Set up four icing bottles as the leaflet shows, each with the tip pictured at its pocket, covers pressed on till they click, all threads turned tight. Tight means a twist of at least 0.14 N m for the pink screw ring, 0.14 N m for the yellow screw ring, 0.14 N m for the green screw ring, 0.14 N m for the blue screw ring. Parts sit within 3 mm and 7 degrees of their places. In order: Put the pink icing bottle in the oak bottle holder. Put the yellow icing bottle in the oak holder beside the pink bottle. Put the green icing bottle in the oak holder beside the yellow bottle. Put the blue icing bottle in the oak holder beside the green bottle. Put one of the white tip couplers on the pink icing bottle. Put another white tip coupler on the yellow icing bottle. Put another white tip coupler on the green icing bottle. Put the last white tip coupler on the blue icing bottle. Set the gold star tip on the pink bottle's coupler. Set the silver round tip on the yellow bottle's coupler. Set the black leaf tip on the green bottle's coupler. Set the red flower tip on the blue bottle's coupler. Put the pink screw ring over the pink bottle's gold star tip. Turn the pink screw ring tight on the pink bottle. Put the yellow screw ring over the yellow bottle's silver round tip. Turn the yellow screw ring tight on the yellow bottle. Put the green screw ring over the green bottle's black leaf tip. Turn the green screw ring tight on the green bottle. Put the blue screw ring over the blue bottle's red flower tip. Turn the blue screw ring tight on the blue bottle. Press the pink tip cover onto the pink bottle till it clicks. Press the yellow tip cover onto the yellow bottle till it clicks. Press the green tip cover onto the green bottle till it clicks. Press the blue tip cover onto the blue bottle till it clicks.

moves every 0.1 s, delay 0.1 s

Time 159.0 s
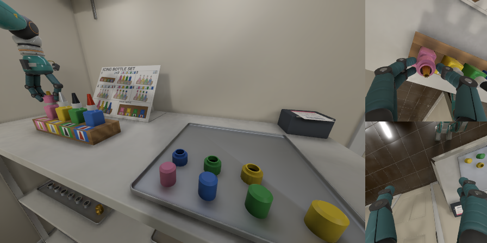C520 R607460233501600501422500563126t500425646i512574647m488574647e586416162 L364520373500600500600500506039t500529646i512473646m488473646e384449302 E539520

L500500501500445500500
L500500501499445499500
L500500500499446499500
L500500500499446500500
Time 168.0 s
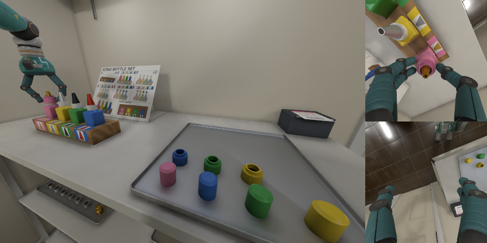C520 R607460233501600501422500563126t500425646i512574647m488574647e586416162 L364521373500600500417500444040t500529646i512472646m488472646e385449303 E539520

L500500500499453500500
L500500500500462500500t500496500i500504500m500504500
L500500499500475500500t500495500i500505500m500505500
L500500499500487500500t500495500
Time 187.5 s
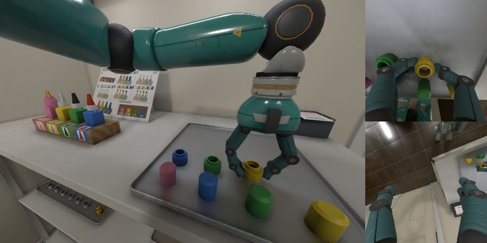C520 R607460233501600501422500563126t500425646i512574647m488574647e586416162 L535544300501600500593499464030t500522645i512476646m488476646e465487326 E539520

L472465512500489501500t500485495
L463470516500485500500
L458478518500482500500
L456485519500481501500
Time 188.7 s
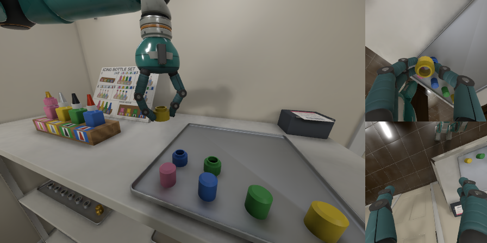C520 R607460233501600501422500563126t500425646i512574647m488574647e586416162 L484521322501600500592499539030t500523645i512476646m488476647e412465325 E539520

L458489518500481501500
L458490519500481500500
L457489519500481500500
L457489518500481500500
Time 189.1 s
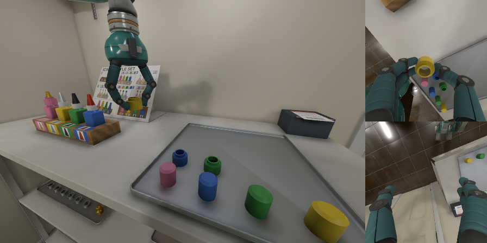C520 R607460233501600501422500563126t500425646i512574647m488574647e586416162 L466516330500600500577500564030t500523645i512476646m488476647e394455314 E539520

L458490518500482500500
L458490519500482501500
L458489519500481501500
L457489519500481500500
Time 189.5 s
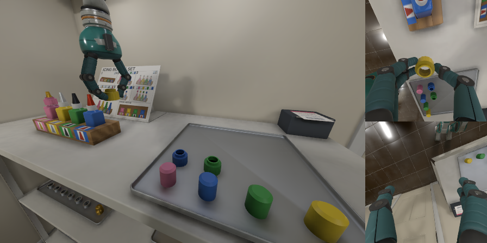C520 R607460233501600501422500563126t500425646i512574647m488574647e586416162 L447511338500600500556500583030t500523645i512476646m488476647e385444300 E539520

L457490519500481500500
L458490518500481500500e493490481
L458489518500481500500
L458489519500481500500
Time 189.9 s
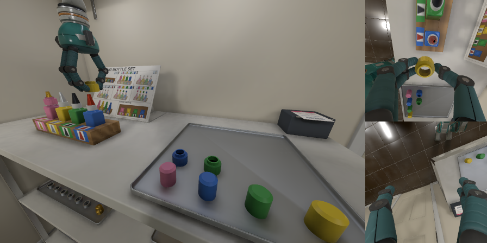C520 R607460233501600501422500563126t500425646i512574647m488574647e586416162 L428507346500600500530500595030t500523645i512476646m488476647e381437290 E539520

L457489519500482501500
L458490519500482500500
L457490519500481500500
L458491519500481500500
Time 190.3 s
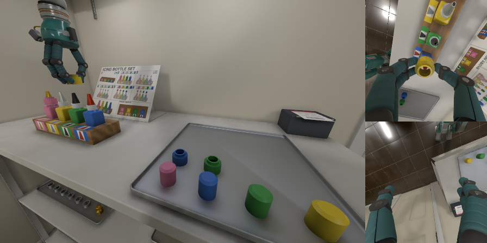C520 R607460233501600501422500563126t500425646i512574647m488574647e586416162 L409502354501600500502500600030t500523645i512476646m488476647e380434286 E539520

L457493519500481501500
L458498519500481501500i500509498m500510497
L460503518500482500500t500487496i500510497m500511496
L468511514500486500500t500486495i500511497m500512496
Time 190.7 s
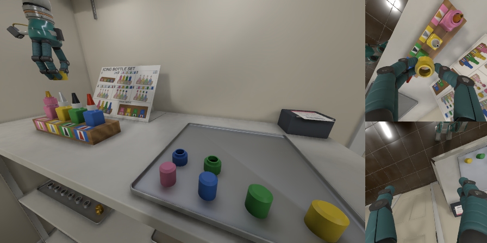C520 R607460233501600501422500563126t500425646i512574647m488574647e586416162 L390500362500600500474500596030t500523645i512476646m488476647e381435288 E539520

L478517510501491501500t500485495i500512497m500513496
L488516505501496501500t500484494
L496511502
L500506501
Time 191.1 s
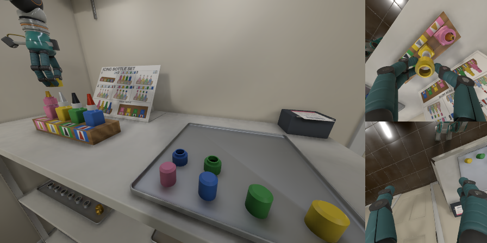C520 R607460233501600501422500563126t500425646i512574647m488574647e586416162 L382506366500600500463500593029t500523645i512476646m488476646e381438291 E539520

L501503500
hold
L500501500
hold
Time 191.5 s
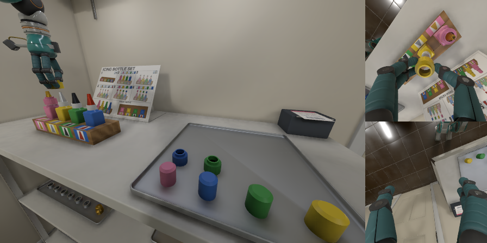C520 R607460233501600501422500563126t500425646i512574647m488574647e586416162 L382507366500600500463500593029t500523645i512476646m488476646e381438292 E539520

L500500500
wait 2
L500506501
L501512502
L501517502
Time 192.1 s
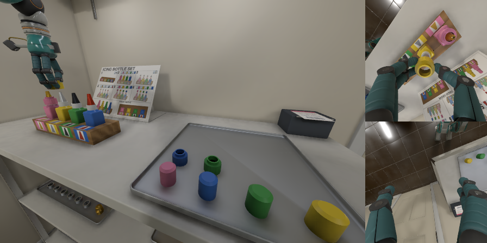C520 R607460233501600501422500563126t500425646i512574647m488574647e586416162 L382508366500600500463500593029t500523645i512476646m488476646e381438292 E539520

L500520501
L500518500
L500513500
L500508500
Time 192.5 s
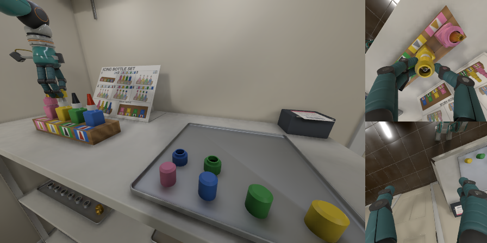C520 R607460233501600501422500563126t500425646i512574647m488574647e586416162 L382516367500600500463500593029t500523645i512476646m488476646e382440294 E539520

L500505500
hold
hold
hold
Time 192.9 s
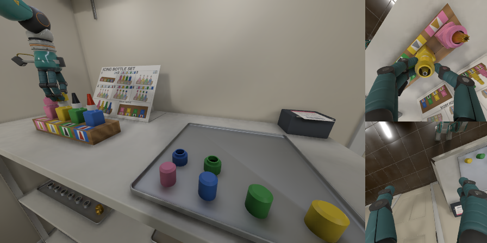C520 R607460233501600501422500563126t500425646i512574647m488574647e586416162 L382518367500600500463500593029t500523645i512476646m488476646e382440294 E539520

L500502500
L500504500
L501505500
L501505500
L500504500
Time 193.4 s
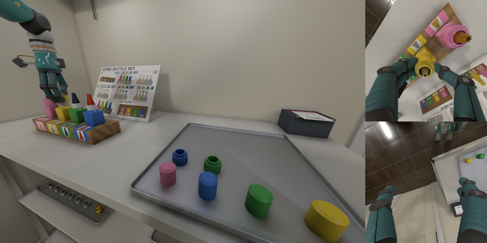C520 R607460233501600501422500563126t500425646i512574647m488574647e586416162 L382520367500600500463500593029t500523645i512476646m488476646e382440294 E539520

L500503500500502500500
L500501500500512500500
L500501500500525500500
L501501501500539500500
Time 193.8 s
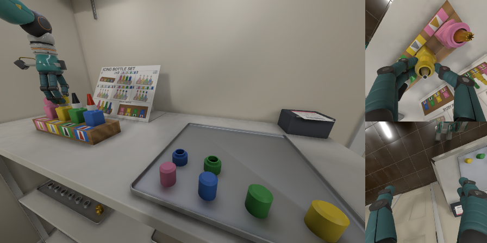C520 R607460233501600501422500563126t500425646i512574647m488574647e586416162 L382521367500600500470500595029t500523645i512476646m488476646e382441295 E539520

L501501500500548500500
L501501500501551500500e497504499
L501501500501552500500t500485495i500513496
L501501500501553500500
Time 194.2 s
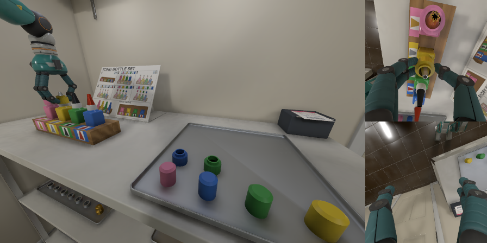C520 R607460233501600501422500563126t500425646i512574647m488574647e586416162 L383521367500600500535500594029t500523645i512476646m488476646e381442295 E539520

L500501499501553500500
L500501499501552500500
L500501499501552500500
L500501499501552500500
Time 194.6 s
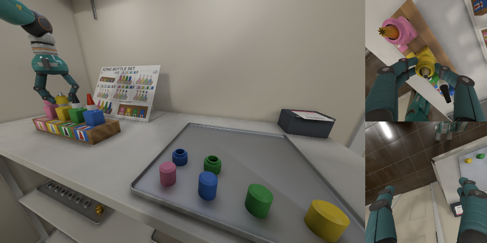C520 R607460233501600501422500563126t500425646i512574647m488574647e586416162 L383521367500600500591500541029t500523645i512477646m488476646e381442294 E539520

L500501499501553500500
L500501499501553501500
L500501499501552501500
L499501499501552500500
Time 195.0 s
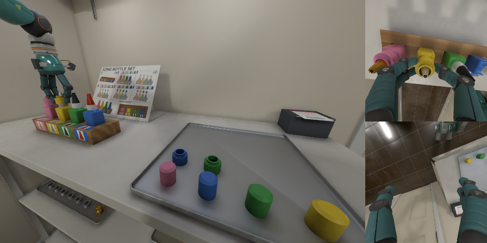C520 R607460233501600501422500563126t500425646i512574647m488574647e586416162 L383521366500600500593500464029t500523645i512477646m488476646e381442294 E539520

L499501500500551500500
L499501500500544500500
L500501500500533500500
L500501500500518500500
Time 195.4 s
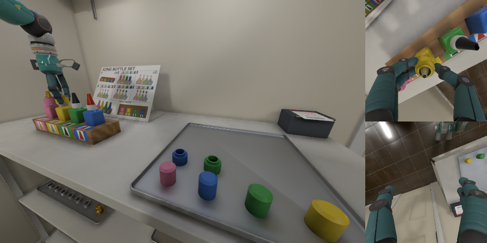C520 R607460233501600501422500563126t500425646i512574647m488574647e586416162 L383521366500600500545500411029t500523645i512477646m488476646e380442294 E539520

L500501500500506500500
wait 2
Lt500492498i500506499m500507499
L499500500t500500501i500501500m500501500
L499500500500498500500t500502500i500499500m500499500
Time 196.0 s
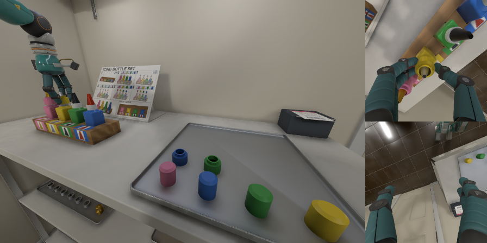C520 R607460233501600501422500563126t500425646i512574647m488574647e586416162 L383521366500600500531500405030t500523645i512476646m488476646e380442294 E539520

L499500501500494500500t500503500i500497500m500497500
L499500501500482500500t500503499i500496500m500496500e498503500
L500500500500469500500
L501500500500458499500i500499500m500499500
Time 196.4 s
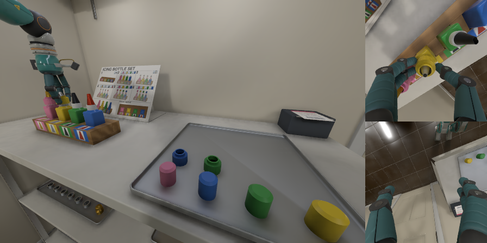C520 R607460233501600501422500563126t500425646i512574647m488574647e586416162 L383521366500600500548500413037t500527646i512473647m488473647e380443294 E539520

L500500500499450500500t500502500
L500500501499447500500
L501500501499446500500
L500500500500446499500
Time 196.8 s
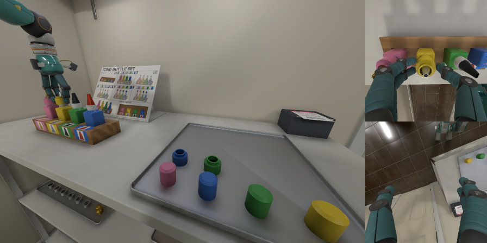C520 R607460233501600501422500563126t500425646i512574647m488574647e586416162 L383521366500600500595500468039t500529645i512472647m488472647e380442294 E539520

L500500500500447499500
L500500500499446500500
L501500501499446500500
L500500501499446500500e499502500
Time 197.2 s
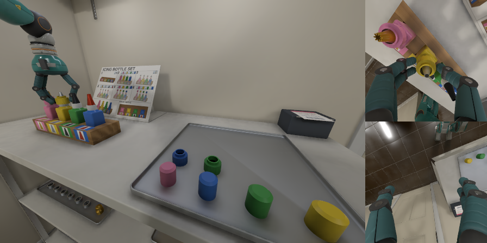C520 R607460233501600501422500563126t500425646i512574647m488574647e586416162 L383521366500600500588500547039t500529645i512472647m488472647e381442294 E539520

L500500501499446500500
L500500501500446500500i500499500
L499500500499447500500
L499499500499447499500
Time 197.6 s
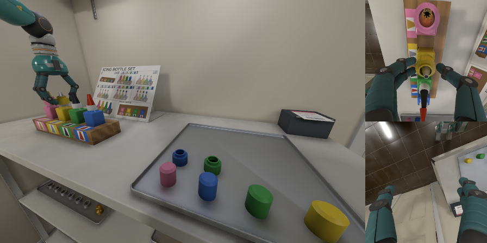C520 R607460233501600501422500563126t500425646i512574647m488574647e586416162 L383521367500600500527500596040t500529645i512472647m488472647e381442294 E539520

L500500500500446500500
L499500500499446500500
L500500500499446500500
L500501500499446500500
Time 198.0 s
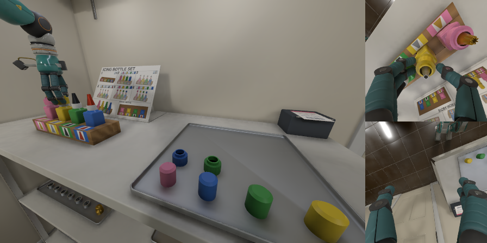C520 R607460233501600501422500563126t500425646i512574647m488574647e586416162 L383521367500600500449500586040t500529645i512472647m488472647e382441295 E539520

L500500500499447500500
L499500500500446499500e499501499
L500500499500446499500
L500500499499447500500
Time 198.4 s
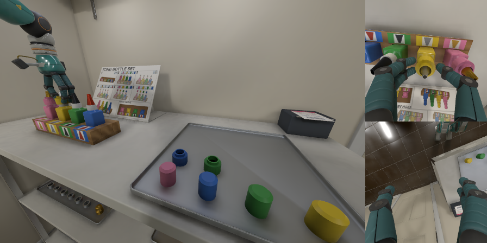C520 R607460233501600501422500563126t500425646i512574647m488574647e586416162 L382521366500600500403500522040t500529645i512472647m488472647e382441295 E539520

L499499499499446500500
L500500500499446500500
L500500500499448500500
L500501500500454499500
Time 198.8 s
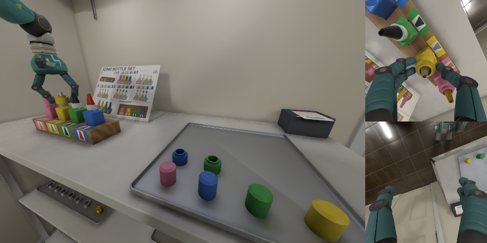C520 R607459233501600501423500563126t500425646i512574647m488574647e586416163 L383520367500600500416500446040t500529645i512472647m488472647e383439296 E539520

L501500500500462499500t500496500i500504500m500504500
L500500500500475500500t500495500i500505500m500505500
L500500500500487500500i500505500m500505500
L500500500500495500500t500495500i500505500m500505500
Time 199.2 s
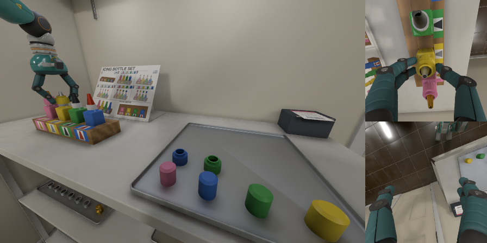C520 R607459233501600501423500563126t500425646i512574647m488574647e586416163 L383521367500600500451500413033t500526645i512475647m488475647e384439296 E539520

Lt500501500i500505500m500505500
Lt500499500i500501500m500501500
L500500500500502500500t500493497i500505498m500505498
L500500500500514500500t500485495i500508497m500508497
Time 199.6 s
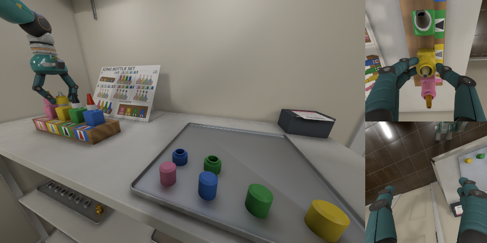C520 R607459233501600501423500563126t500425646i512574647m488574647e586416163 L383520367500600500453500412032t500526646i512477647m488478647e384438296 E539520

L500500500500528500500t500482494i500512496m500512496
L500500500500541500500e497504499
L500500500501550500500i500512496
L500500501501554501500
